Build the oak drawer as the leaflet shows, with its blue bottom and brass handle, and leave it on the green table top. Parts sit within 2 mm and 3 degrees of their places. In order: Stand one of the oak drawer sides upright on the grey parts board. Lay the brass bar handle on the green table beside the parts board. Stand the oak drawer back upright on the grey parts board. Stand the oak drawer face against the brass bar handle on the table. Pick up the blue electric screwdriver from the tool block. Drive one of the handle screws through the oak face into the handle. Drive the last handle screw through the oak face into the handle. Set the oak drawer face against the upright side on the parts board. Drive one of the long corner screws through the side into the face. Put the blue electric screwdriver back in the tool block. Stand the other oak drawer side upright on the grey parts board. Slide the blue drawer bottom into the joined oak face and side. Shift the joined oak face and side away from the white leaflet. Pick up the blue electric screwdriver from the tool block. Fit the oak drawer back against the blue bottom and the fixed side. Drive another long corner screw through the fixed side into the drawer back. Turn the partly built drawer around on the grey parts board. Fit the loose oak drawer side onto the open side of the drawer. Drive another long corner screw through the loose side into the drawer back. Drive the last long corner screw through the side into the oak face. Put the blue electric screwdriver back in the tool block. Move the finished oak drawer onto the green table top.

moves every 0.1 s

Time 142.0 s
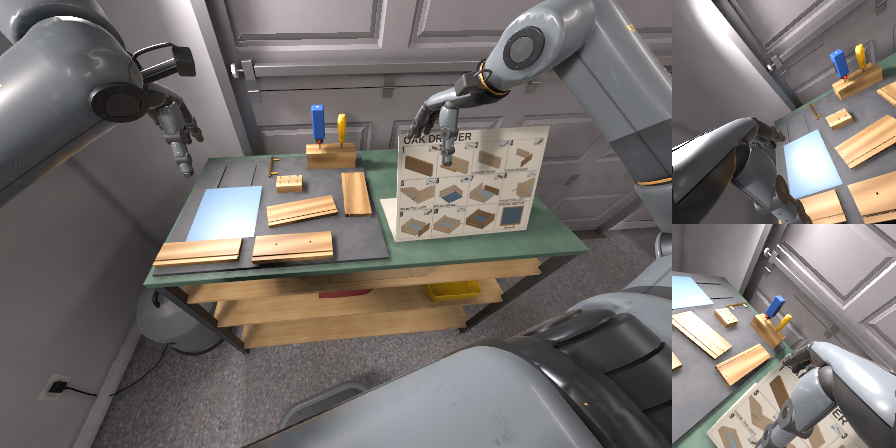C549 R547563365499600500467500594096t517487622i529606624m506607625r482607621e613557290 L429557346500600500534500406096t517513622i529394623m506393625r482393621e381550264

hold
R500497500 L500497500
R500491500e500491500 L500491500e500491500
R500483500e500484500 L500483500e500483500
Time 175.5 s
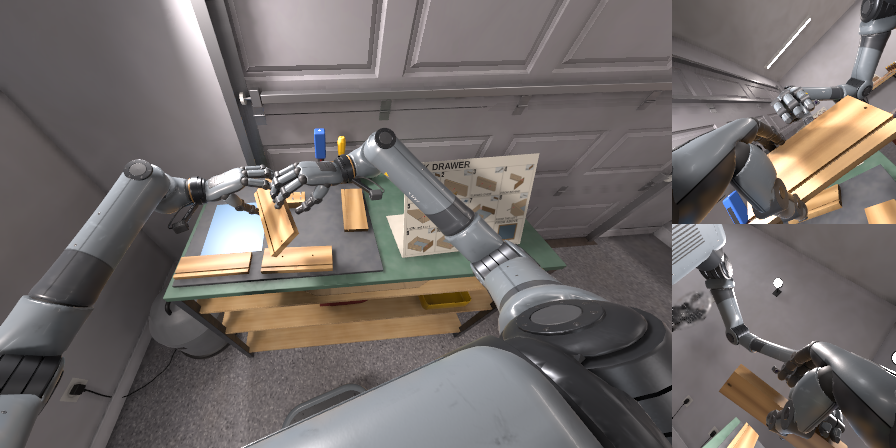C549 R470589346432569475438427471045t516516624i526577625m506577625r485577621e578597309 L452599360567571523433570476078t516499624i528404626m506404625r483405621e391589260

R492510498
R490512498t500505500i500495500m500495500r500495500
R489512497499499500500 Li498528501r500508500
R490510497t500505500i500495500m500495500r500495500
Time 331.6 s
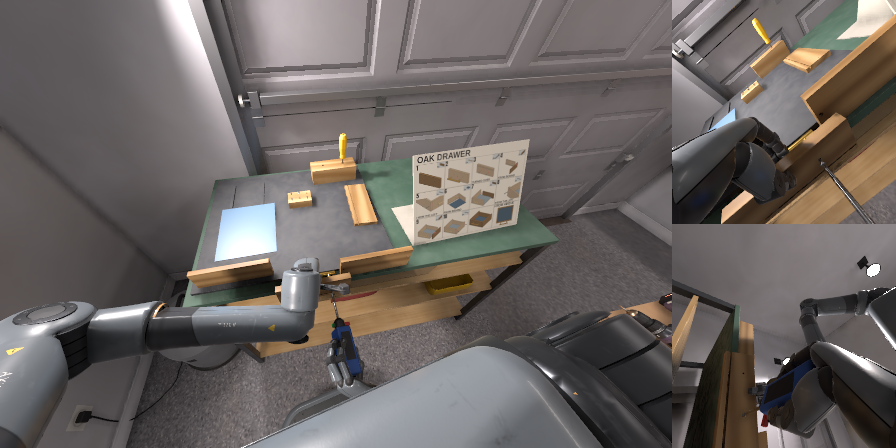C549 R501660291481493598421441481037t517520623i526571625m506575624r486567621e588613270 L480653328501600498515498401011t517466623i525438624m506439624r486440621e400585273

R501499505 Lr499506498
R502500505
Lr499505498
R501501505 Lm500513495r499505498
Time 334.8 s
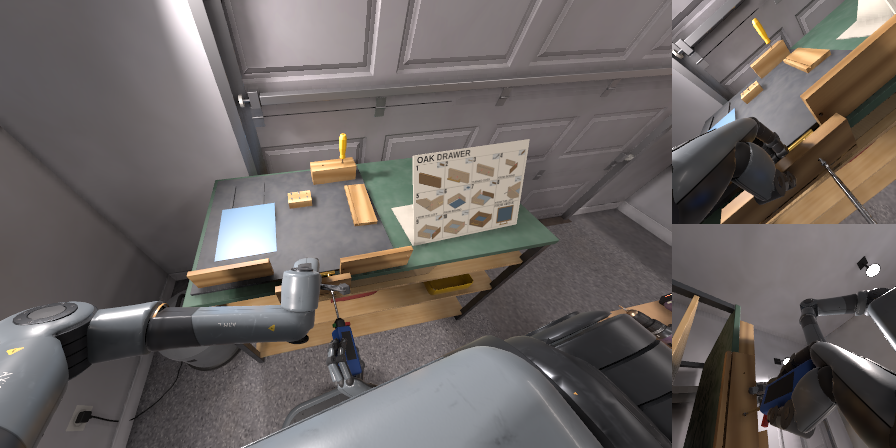C549 R501661291481493598421441481037t517520623i526571625m506575624r486567621e588613270 L480653328501600498515498401011t517466623i525438624m506439625r486440621e400585273

Lr499505498
Lt507458477r499505499
Lr499505499
R499499505 Lr499505498
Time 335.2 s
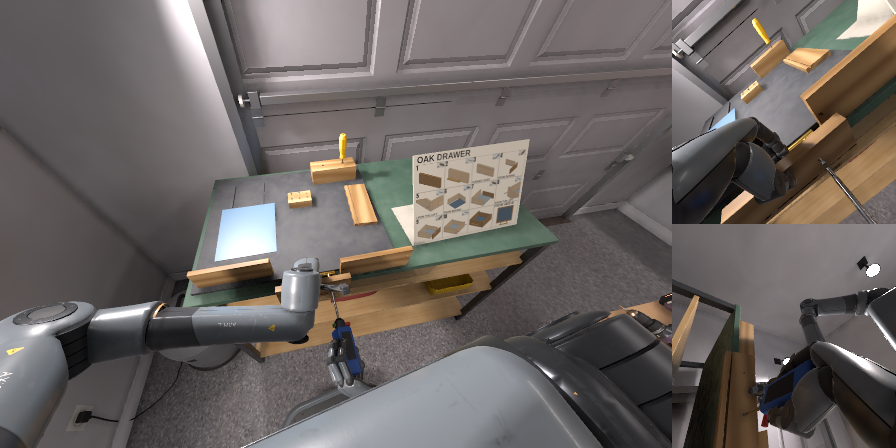C549 R501661291481493598421441481037t517520623i526571625m506575624r486567621e588613270 L480653328501600498515498401011t517467623i525438624m506439625r486440621e400585273

Lr499506498
hold
Lr499505498
hold
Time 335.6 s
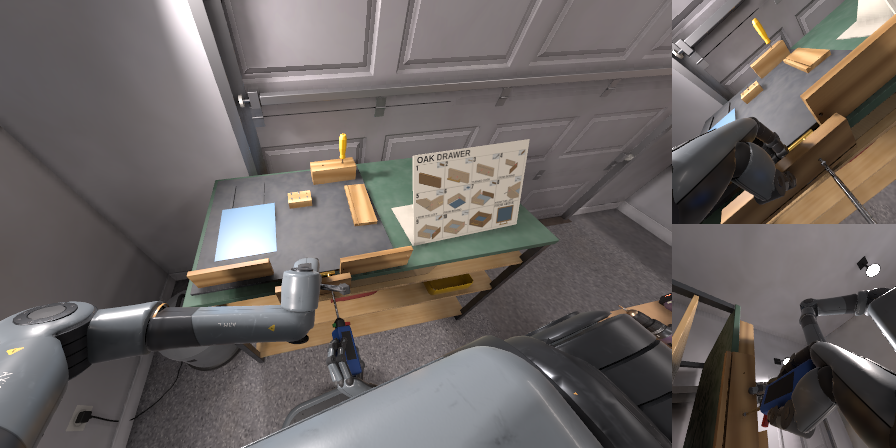C549 R501660291481493598421441481037t517520623i526571625m506575624r486567621e588613270 L480653328501600498515498401011t517467623i525438624m506439625r486440621e400585274

hold
R500500502
R500500500 Lr499505498
R501499499 Lr499505498
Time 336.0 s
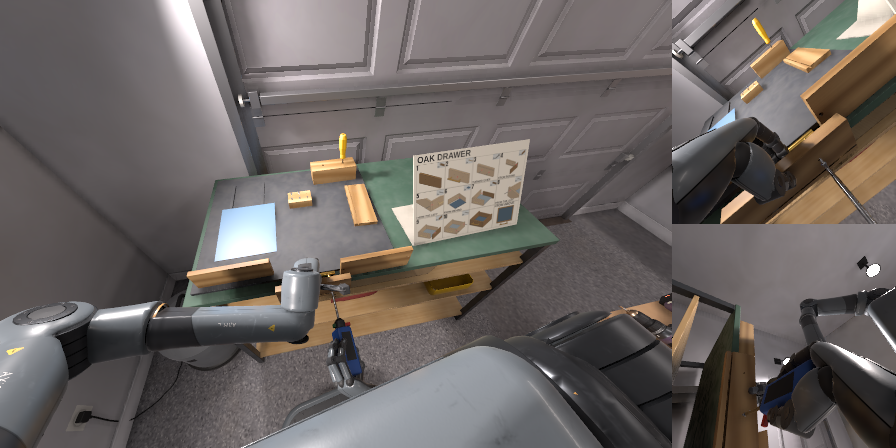C549 R501661291481493598421441481037t517520623i526571625m506575624r486567621e588613270 L480653328501600498515498401011t517467623i525438624m506439625r486440621e400585273

Lr499505498
L500498500r499505498
R500498499 L500497500r499505498
Lr499505499
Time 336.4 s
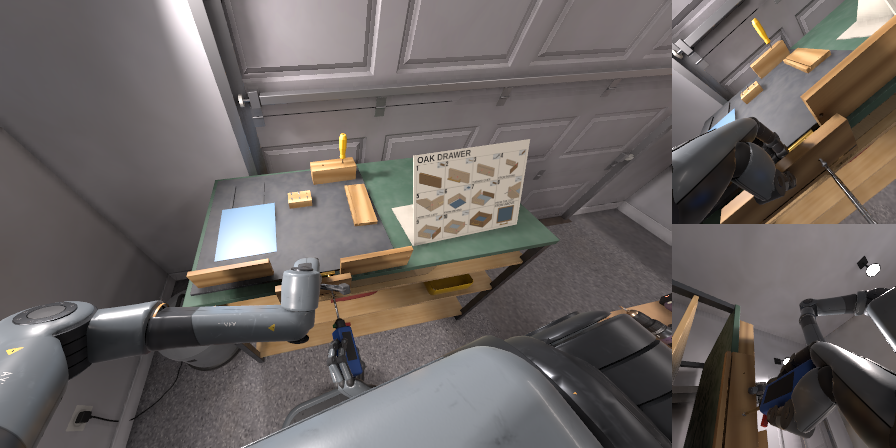C549 R502660290481493598421441481037t518520623i526571625m506575624r486567621e588613270 L480652328501600498514498401011t517467623i525438624m506439625r486440621e400585273

Lr499505499
Rt504543483i498470488m499480493 Lm500514493r499505498
Lr499506498
hold
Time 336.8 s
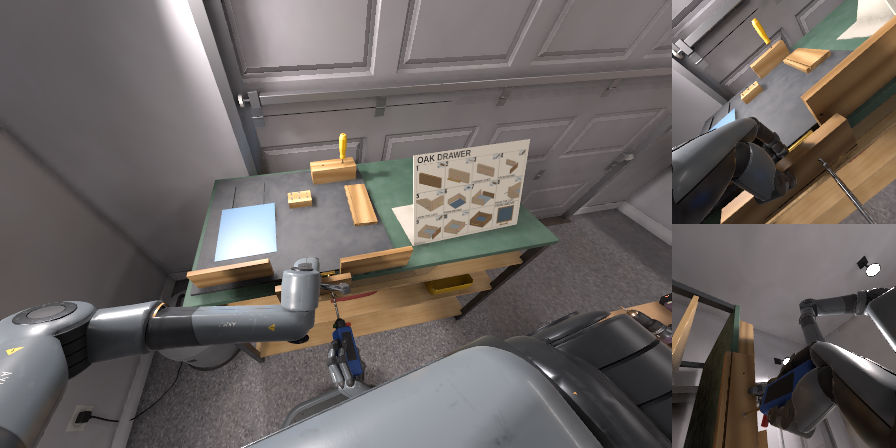C549 R502660290481493598421441481037t517520623i526571625m506575625r486567621e588613270 L480652328501600498514498401011t517467623i525438624m506439625r486440621e400585273

R499500501 Lr499505498
R499500503 Lr499505498
hold
R500499503
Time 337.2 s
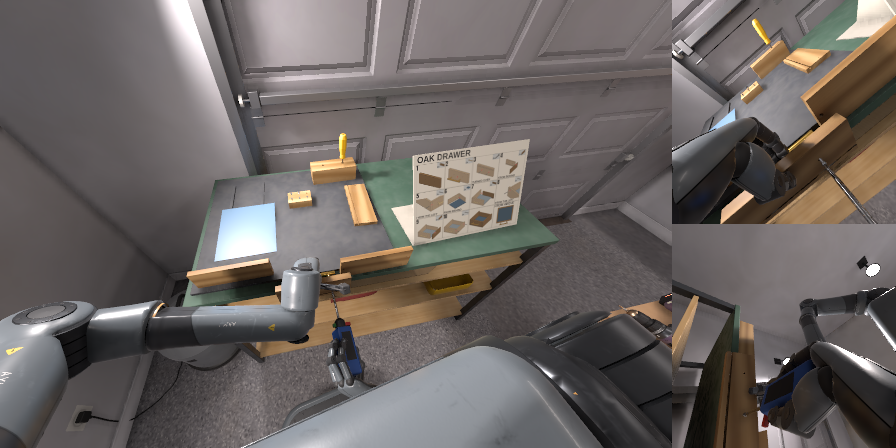C549 R501660291481493598421441481037t516520623i526571625m506575625r486567621e588613270 L480652328501600498514498401011t517467623i525438624m506439625r486440621e400585273

hold
R499499504
hold
hold
